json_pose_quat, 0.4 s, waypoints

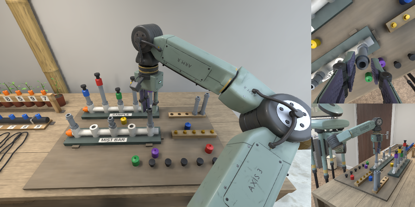R 645 24 184, 0 0 -100, -53 -85 0, 29. Base. Head 0 35. Camera 244 0 488, 82 0 -58, 0 -100 0
{"arm": {"position": [0.645, 0.024, 0.184], "rotation": [0.000, -0.962, 0.274, -0.001], "gripper": 0.029}, "base": [0.000, 0.000, 0.000], "head": [0.003, 0.618]}

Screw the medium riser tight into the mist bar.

{"arm": {"position": [0.646, 0.024, 0.183], "rotation": [0.000, -0.980, -0.200, 0.000]}, "head": [0.004, 0.616]}
